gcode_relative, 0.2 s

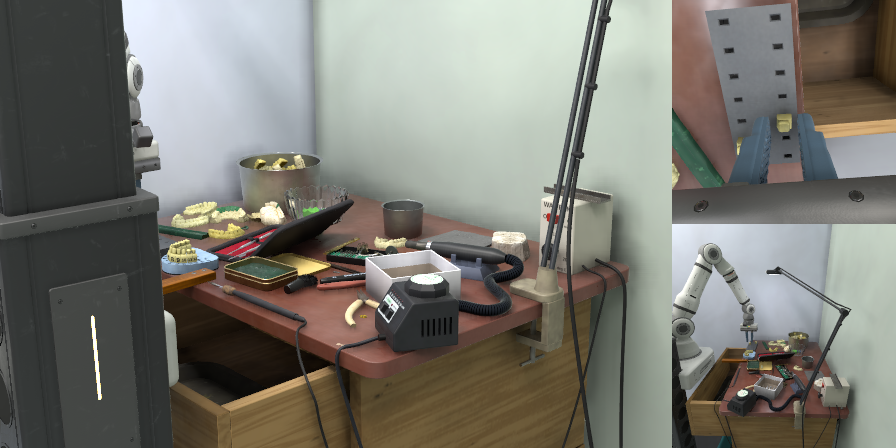R 348 -282 55, 0 0 -100, -8 100 0, 21. Base. Camera -1098 339 469, 78 -56 -27, -58 -81 -2

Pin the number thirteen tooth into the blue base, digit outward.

G91 G1 X-0.8 Y0.6 Z-9.8 A0.0 B0.0 C-0.5 S20.6
